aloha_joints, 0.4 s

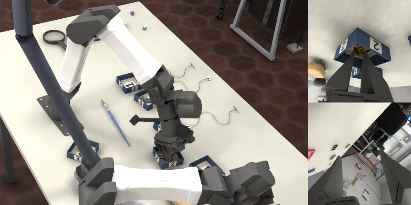R joints -28 -59 155 29 60 21, 279 -305 120, 86 11 -50, 22 80 55, 75. L joints 60 15 113 28 83 -16, 240 -30 16, 9 -41 -91, 98 21 0, 18. Camera -463 -737 1088, 50 56 -66, 80 -59 10
[1.046, 0.256, 1.980, 0.492, 1.442, -0.288, 0.23, -0.488, -1.030, 2.700, 0.508, 1.050, 0.359, 1.00]

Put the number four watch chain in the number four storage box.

[1.047, 0.256, 1.983, 0.477, 1.441, -0.286, 0.00, -0.488, -1.030, 2.700, 0.508, 1.050, 0.359, 1.00]
